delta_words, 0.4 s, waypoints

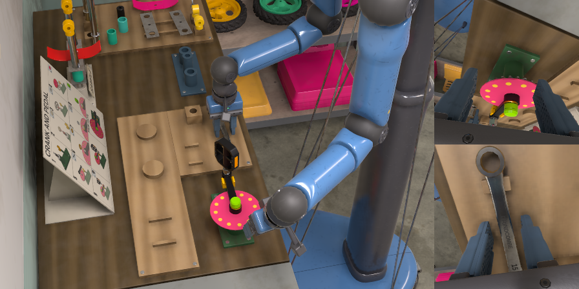R 7 1450 1507, 0 100 0, -98 0 -22, 36. L 95 1344 1069, -19 87 44, -92 0 -39, 70. Base. Camera 2295, -1 71 71, 100 1 0

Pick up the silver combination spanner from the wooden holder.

R right 0 tipaway 0 close 33 L right 0 B500500500
